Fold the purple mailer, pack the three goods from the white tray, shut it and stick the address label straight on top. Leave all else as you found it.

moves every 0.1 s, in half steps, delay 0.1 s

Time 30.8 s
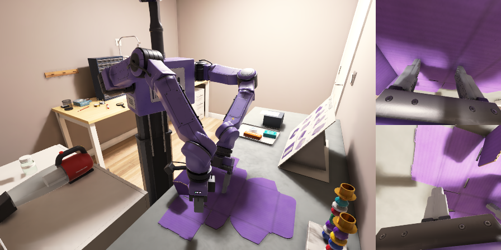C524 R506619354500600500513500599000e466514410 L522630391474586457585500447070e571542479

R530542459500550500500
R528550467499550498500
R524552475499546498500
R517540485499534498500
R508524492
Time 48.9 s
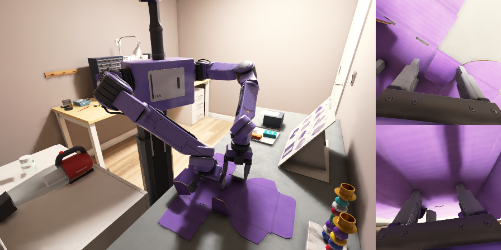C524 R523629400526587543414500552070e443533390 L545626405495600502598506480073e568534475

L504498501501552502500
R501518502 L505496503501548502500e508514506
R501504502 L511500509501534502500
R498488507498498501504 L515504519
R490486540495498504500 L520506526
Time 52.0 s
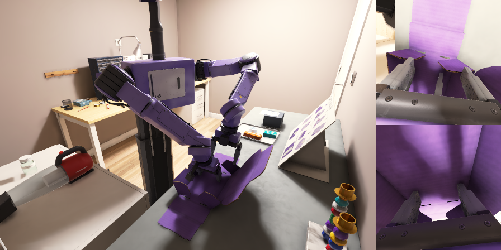C524 R521630410523589539414500551074e444526391 L534613419490599506585511448094e574525484

L486522508492500488500
L491522505495500491500
L495522504
L499522502502500499484
L497526503
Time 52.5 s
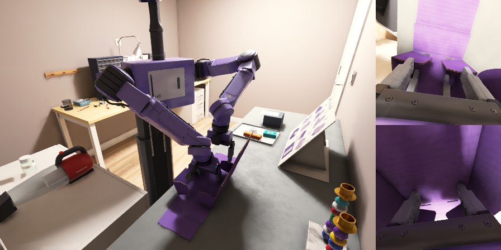C524 R521630410523589539414500551074e444526391 L530615421498600501586502448094e572522483

L497528503499500498470
L499526502
L498524501499502496487
R499510498 L498526501
R496498495500500500476 L498522501499500498500
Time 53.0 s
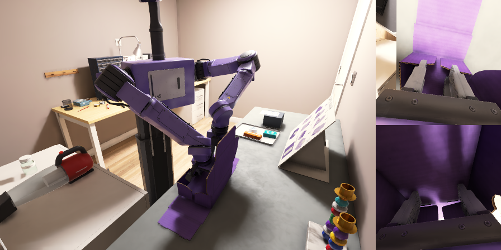C524 R521630410523589539414500551074e444526391 L530617422499600500586501448044e572523482

R491472484
R483448469500502500493
R474430459499516504500
R463428454496530509497
R458434451495542514500
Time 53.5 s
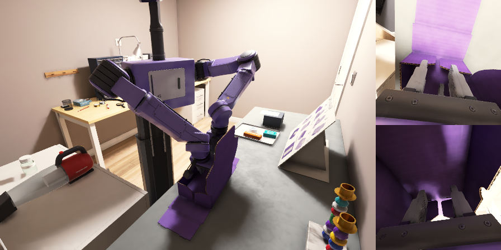C524 R518623407524589538415500553047e440521391 L530617421500600500586500448043e572522482

R455438448496546516497
R453448442496548516500
R452458437496548516497
R451472428497548518500
R452484424497548518497
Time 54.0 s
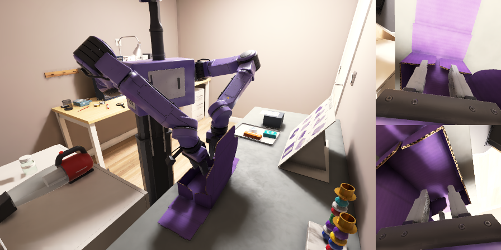C524 R509611397525593527436495576038e432506394 L529617421500600499586500448043e572523482

R453494420497548518500
R453498418494548516497
R453500418494548516500
R453500420494548516497
R453502420494548516500
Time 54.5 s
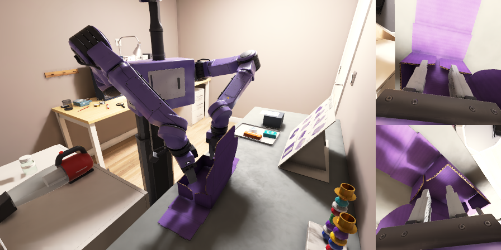C524 R499609381522596516466492594032e430500397 L529617421500600500586500448043e572522482

R455506419494548516497
R457514418494548516500
R459520418496548516497
R462530421496548516500
R464536423494548516497
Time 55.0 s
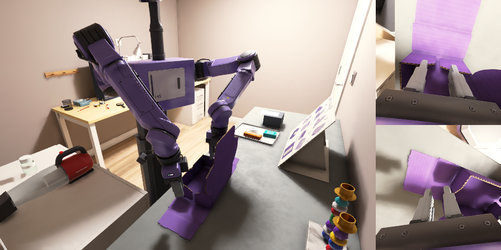C524 R490610365515599506500493600023e433499398 L529617421500600499586500448043e572522482

R468540422494548516500
R469544424494548516497
R471548423494548516500
R474552428494546516497
R488564441495540512500
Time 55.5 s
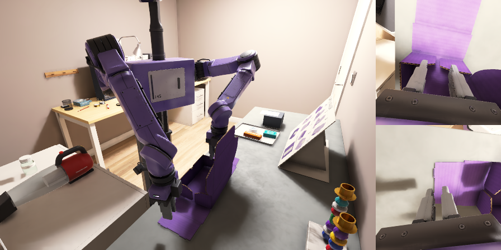C524 R482618350505600500534498594017e440506397 L529617421500600500586500449044e572522482

R499570457496530509500
R504556476
R503534489
R503514495498502501500
hold
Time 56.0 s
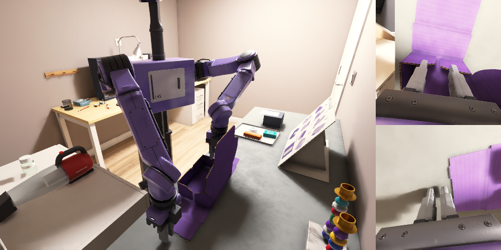C524 R481629342498600498552503586014e446518394 L529617421500600500586500449043e572522482

hold
hold
hold
R502512501 L499516502
R504522507 L499514502
R509522516
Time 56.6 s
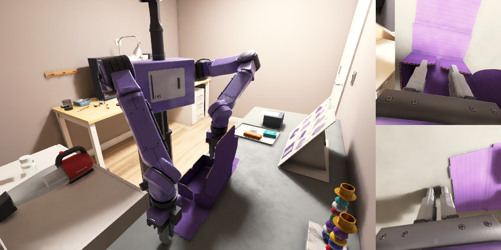C524 R481630342498600497552504585014e447519394 L529617421500600500586500449044e572522482

R515514523
hold
R508502512
R503492503
R503478503
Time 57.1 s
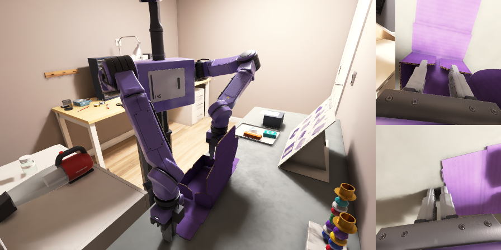C524 R483632345498600496552504585013e449519395 L529617421500600500586500449044e572522482

R504462505504500499500
R507452511506500498500
R511444518512500492500
R517442524520500488500
R522446533530500481500
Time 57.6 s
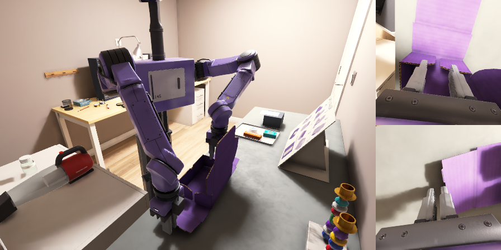C524 R483624346500600500552500585013e447513396 L529617421500600500586500449044e572522482

R525454539537500477500
R525470539543500476500
R524488533543500474500
R521518532539500477500
R521542532533500478500
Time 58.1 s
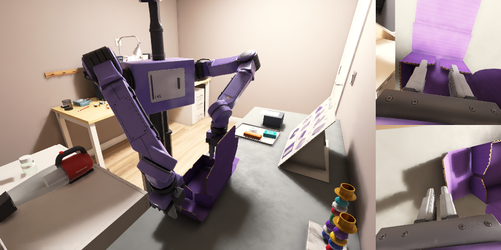C524 R488616353514596525550472582014e437513392 L529617421500600500586500449044e572522482

R519550530
R502502499500500500500 L502500499500500500500
hold
hold
R499500498
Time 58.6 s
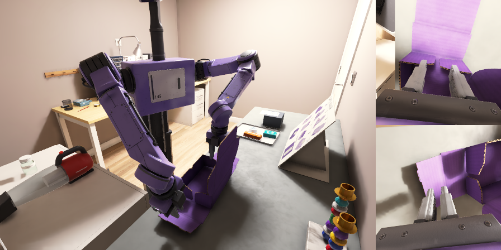C524 R489618354517594529549466580014e436517390 L530617421500600500586500449046e571522482

hold
R499502496500500500494
R488506478496500501500 L499510502
R474512459495500504500 L497516505
R465524447493500504504 L495520505
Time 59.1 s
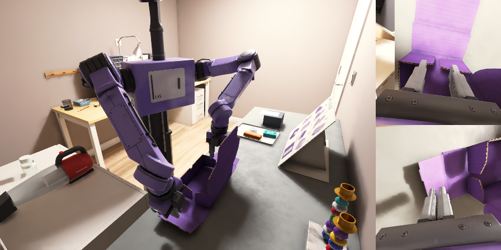C524 R488618352517594529549467581006e436517390 L530617421500600499586499449046e571522482

R467538447491500505508 L495524505502502501495
R478556465491500505500 L495524505
R491564484491500505500 L495522505
R499552496493500504500
hold
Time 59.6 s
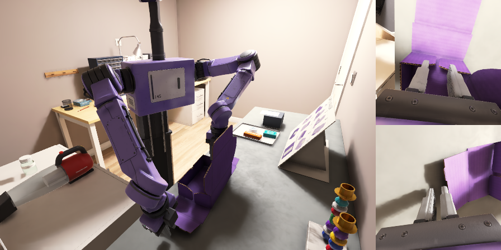C524 R483627345514596524550472582014e436525389 L529617421500600500586500448038e571522482

hold
hold
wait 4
R500500500
hold
hold
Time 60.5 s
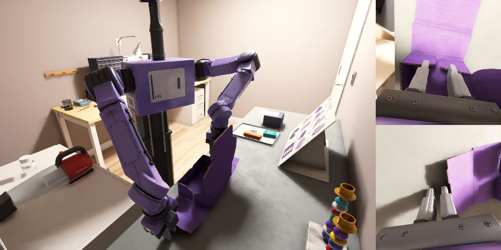C524 R483629345513597522550474583014e437526389 L529617421500600499586500448038e571522482

hold
R504500507
R508496514
R511482518498500501500
R513468517
R515458523504500499500
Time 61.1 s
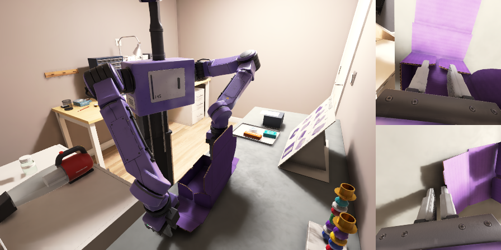C524 R484627347513597521550475583014e437524389 L529618421500600500586500448038e571522482

R518458528512500492500
R522462533523500487500
R523470537532500481500
R524482535536500480500
R522494535535500478500
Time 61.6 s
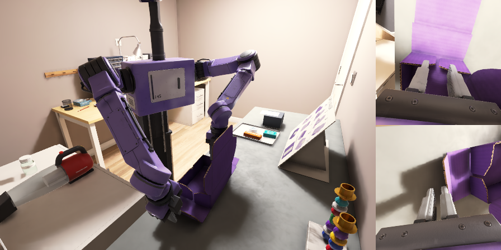C524 R487619353520592533548462579014e435520389 L529617421500600499586500448038e571522482

R521514530527500484500
R518526526514500492511
R517520524498500501500
R515502523488500508500
R511490518486500508500
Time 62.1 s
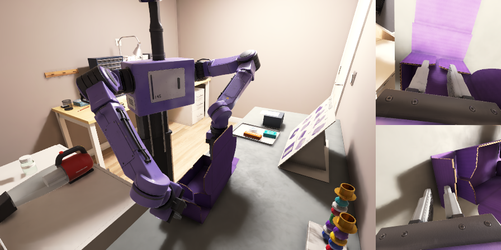C524 R491622359526586543545449574025e433526388 L529617421500600500585500448038e571522482

hold
hold
hold
hold
hold
hold
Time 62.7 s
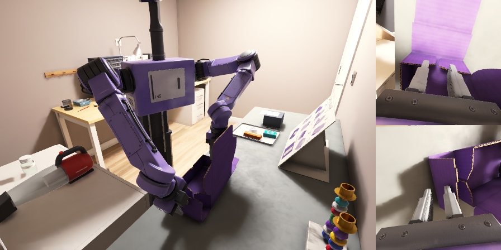C524 R492620361524589539546455576025e434521389 L529617421500600500585500448038e571522482

R495508491505500496487
R491518484509500495482
R492528486511500495500
R496536493509500495500
R502540499507500496500
R502540501505500496500
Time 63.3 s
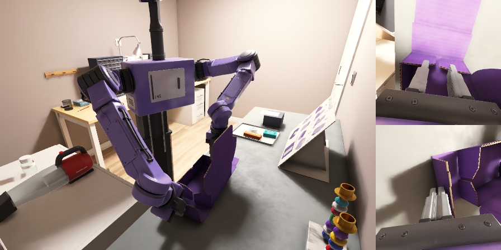C524 R491623359526586543545450574003e434527388 L529617421500600500585500448038e571522482

hold
R503512503
R506490507
R509474512
R514462519498500501500
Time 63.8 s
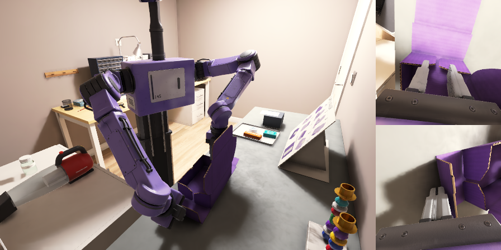C524 R491628359527585545544447573003e434531387 L529617421500600500585500448038e571522482

R517456524496500501513
R518458528495500504500
R519464530493500504515
R521470532491500507500
R521478530491500507500
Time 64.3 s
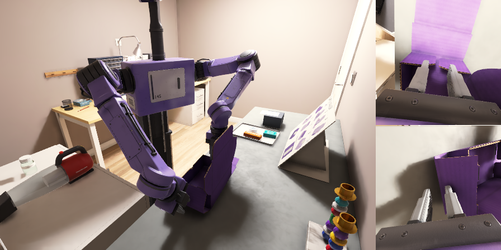C524 R494620364526587543545450574030e434521389 L529617421500600500585499448038e571522482

R514486521493500504500
hold
hold
hold
hold
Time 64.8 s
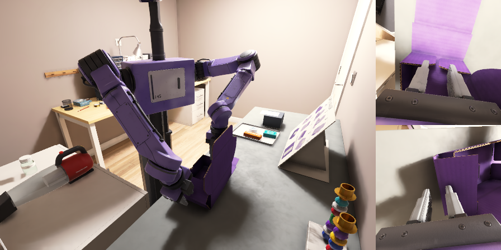C524 R496617368524589539546455576030e435515391 L529617421500600500585500448038e571522482

R509500512497500503512
R517498524493500504520
R522496535491498507500
R525498539489500507500
R526500541482500511500
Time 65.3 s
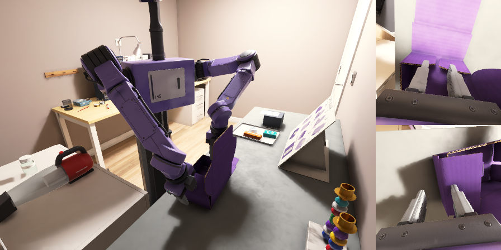C524 R498616371522591536547458578050e437513392 L529617421500600500585500448038e571522482

R528504542475500515500
R529504544470500519500
R526508543468500521505
R519520530475500515500
R508532514484500511493
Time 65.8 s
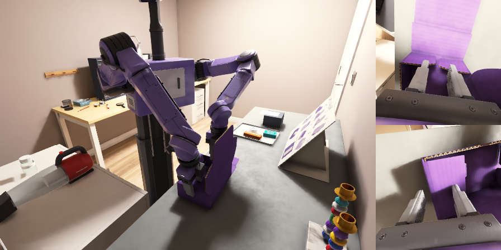C524 R504617380511598519551478583054e448504402 L529617421501600499585499448039e571522482

R500544500488500508500
R495552491482500511489 L495520505502500501500
R492564488479500514500
R495566489477500515491
R494550485482500511500
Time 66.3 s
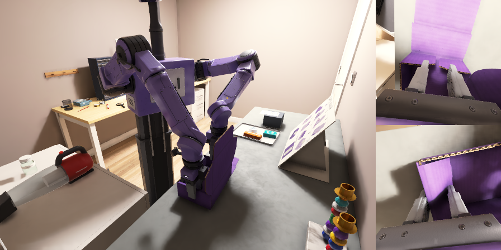C524 R503625380504600506552493585032e458505408 L529617421501600499586499448039e571522482

R495532489491500505490
R494512487497500503493
R492508486498500501490
R492508486499500502490
R492506486497500503490
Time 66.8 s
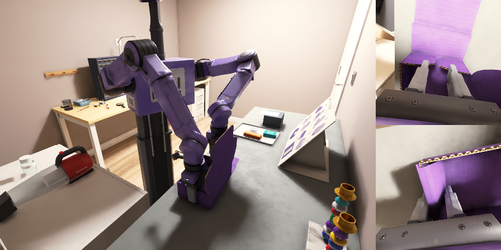C524 R503628379501600501552498586028e462508410 L529617422501600499586499448039e571522482

R494504487497500503490
R494504487495500504490
R495504489495500504490
R495504489497500503490
R495506491497500503490
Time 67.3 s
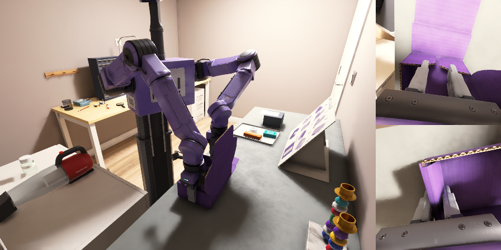C524 R503628378501600502552498586021e461507410 L529617422501600499586499448039e571522482

R497506490497500503490
R498506492497500503491
R498506492497500503491
R498506492497500503491
R498506494497500503492
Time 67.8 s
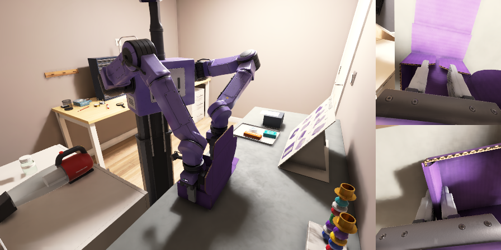C524 R502628378501600502552498585016e461507409 L529617422501600499586499448039e571522482

R498506494497500503492
R498506494497500503492
hold
R498504494
R498502494
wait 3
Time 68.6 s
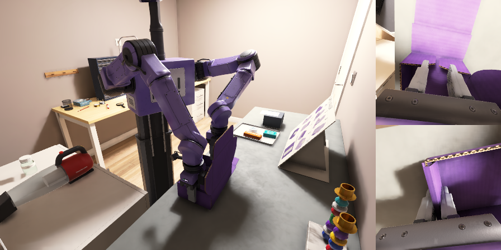C524 R502628378501600501552498586015e461507409 L529617422501600499586499448039e571522482

hold
R499502496e489500491
Re475504476
Re463508464
Re458512460
Re455514458
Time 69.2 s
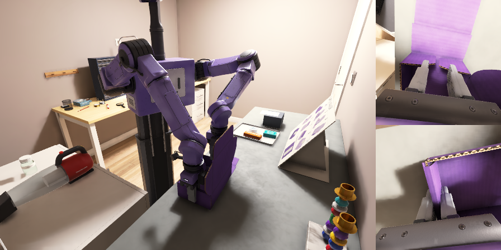C524 R502628378500600501552499586015e458508406 L529617422501600499586499448039e571522482

R499504496498500501500e461516463
R499508496493500504500e485512483
R498512494488500508500
R498516492480500512500
R497518490475500515500
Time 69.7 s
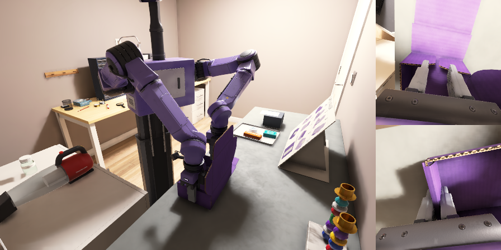C524 R502628377499600498552502586015e452510401 L529617422501600499586499448039e571522482

R497520490469500517500e567498554
R498520492470500519500e565502555
R498520494475500515492e554504547
R499516496486500510518
R499510498495500504500
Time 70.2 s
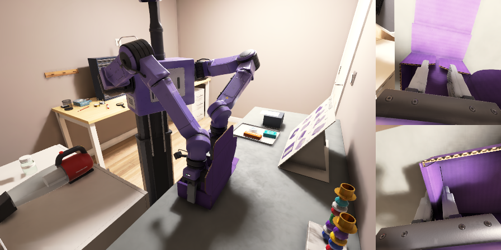C524 R501628376490598483551520584020e460508408 L529617422501600499586499448039e571522482

R501482498505500496496
R502452501516500489500
R503426503527500484496
R502414501530500481500
R499422496529500484500
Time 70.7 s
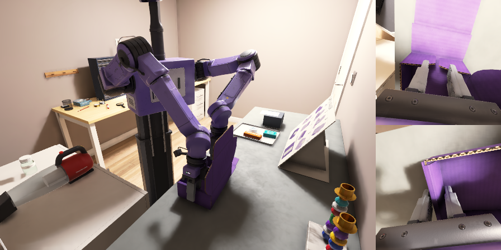C524 R502624377493599487551515584028e456506406 L529617422501600499586499448039e571522482

R494450485
R490478478
R490508480
R494522487502500499500 L497520503
R498530494
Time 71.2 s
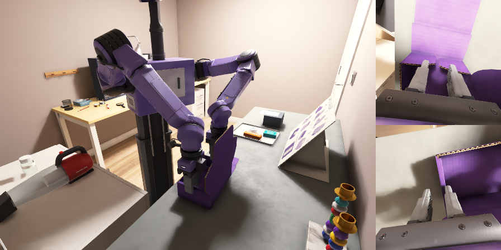C524 R500614374500600499552501585028e444502401 L529617422501600499586499448039e571522482

R499528498
R499528498
hold
hold
hold
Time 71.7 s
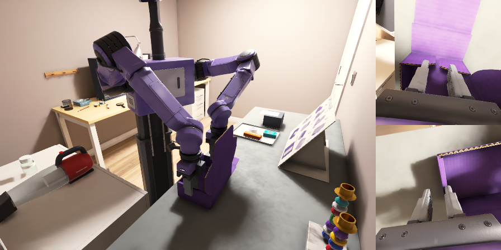C524 R500616374501600500552499586028e444504399 L529617422501600499586499448039e571522482

R499506498
R501488502
R507484511
R514484519
R514492519
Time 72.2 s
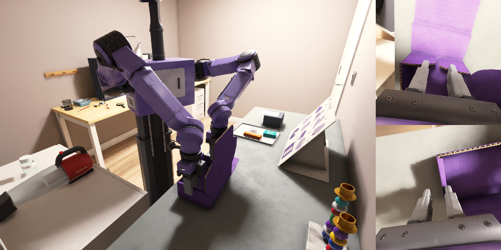C524 R500615375500600500552500586028e444503400 L529617422501600499586499448038e571522482

hold
hold
hold
hold
hold
hold
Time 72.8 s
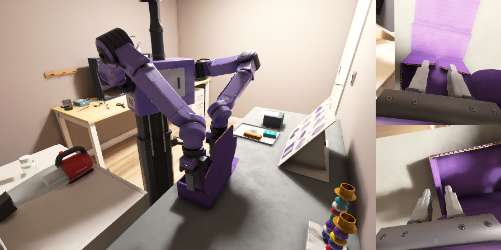C524 R502613377500600500552500586028e446501402 L529617422501600499586499448038e571522482

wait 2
R501538498 L491518496
R501568498e519544485 L487514491
R499570498 L487500489
R499544498500500500479 L488486493
L491478511501494502500e505488511
L492472531500486500496e512480522
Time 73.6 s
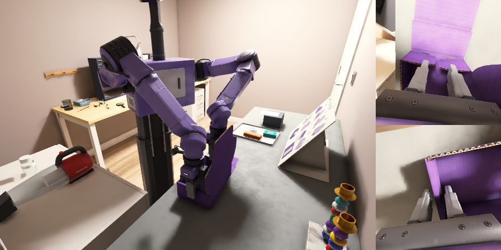C524 R502623377500600500552500586020e448507400 L528617420500600500586500448040e570522481

L498474546500474500500
L502478551500462500493
L508486552502454499500
L514488552502452499500
L521492552502452499500
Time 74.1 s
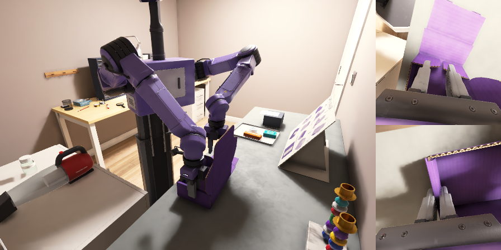C524 R502623377500600500552500586013e448507400 L528612428500600500594500465033e572516486

L524496551502452499496e515476539
L526502551502452499500e514482538
L530506548501452498500e514486536
L531510545501452498500e514488536
L531514545499450498496
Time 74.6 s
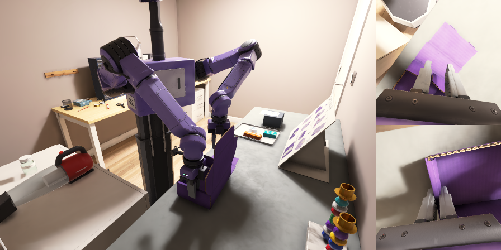C524 R502623377500600500552500586013e448507400 L532611438501600501600499498029e575511494

L531518545502450499500
L531520543500450500500
L532522541501452498500
L532522541501452498495e512498528
L532522541501452498500
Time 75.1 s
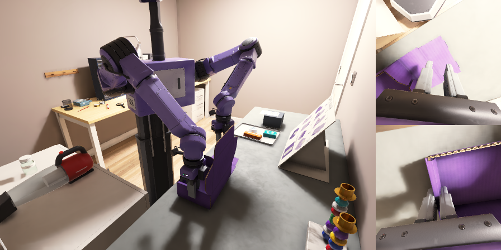C524 R502623377500600500552500586013e448508400 L539615447501600501595499533025e577509500

L532524541500452500500
L532526541500452500500
L531530537499452498496
L531536529501452498500e509510510
L526542520501452498500e508516498
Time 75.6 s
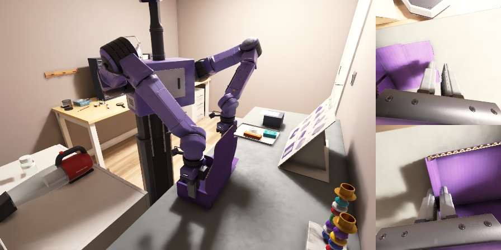C524 R502623377500600500552500586013e448508400 L545620455501600502578498562016e580509506

L522550511502450499500e507522488
L517550502499454498500e502522479
L510538499500466500500
L505520496499482498497
L501506498500494500497
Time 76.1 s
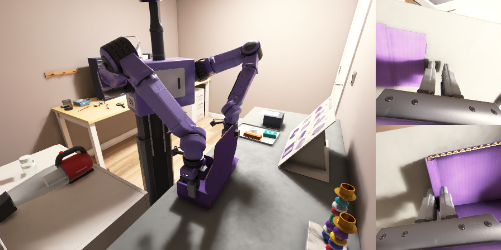C524 R502623377500600500552500586013e448507400 L550629458502600503554497584016e581513504

hold
L500500500500500500500
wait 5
L498496501
hold
hold
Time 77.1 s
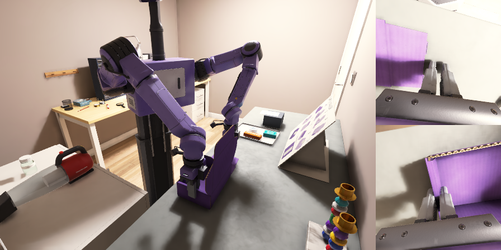C524 R502623377500600500552500586013e448507400 L550629457502600503552496586013e581513503

hold
hold
L498512499
L496522493
L491522484
L487512477
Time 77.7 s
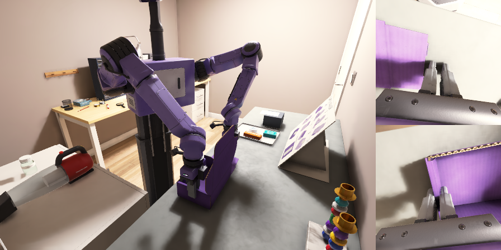C524 R502623377500600500552500586013e448507400 L549631457502600503552496586013e580513502

L488502480
L492500488
L496490495
L497478497498500501503
L496464495497500503500e505484526
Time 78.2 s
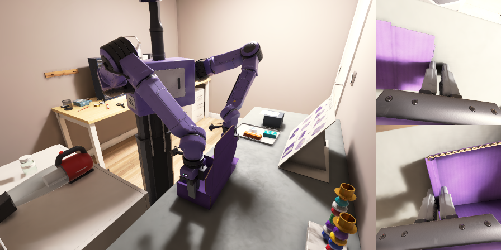C524 R502623377500600500552500586013e448507400 L548631454502600504552496585013e579514498

L495456491491500505500
L492460486482500511500
R501500504 L489466482471500516500
L485476477463500523500
L484482471459500526500e536532592
